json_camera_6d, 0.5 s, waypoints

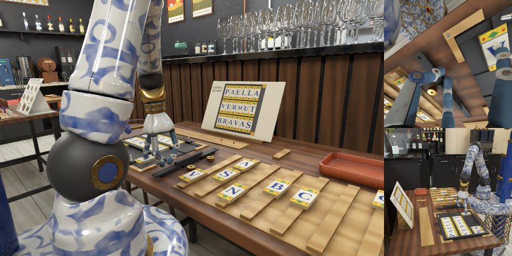R -86 100 726, 13 97 18, 25 -21 95, 69, tips 0 -15 147, 84 49 139, -13 8 147. Base. Camera 291, -4 -97 -25
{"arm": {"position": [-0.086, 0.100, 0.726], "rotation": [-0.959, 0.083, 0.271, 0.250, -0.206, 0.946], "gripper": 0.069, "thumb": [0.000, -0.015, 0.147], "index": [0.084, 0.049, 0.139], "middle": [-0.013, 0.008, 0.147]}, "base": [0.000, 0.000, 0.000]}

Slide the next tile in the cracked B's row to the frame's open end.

{"arm": {"position": [-0.094, 0.083, 0.728], "rotation": [-0.956, 0.102, 0.274, 0.251, -0.191, 0.949], "gripper": 0.063, "thumb": [0.000, -0.015, 0.147], "index": [0.077, 0.044, 0.144], "middle": [-0.013, 0.007, 0.147]}, "base": [0.000, 0.000, 0.000]}
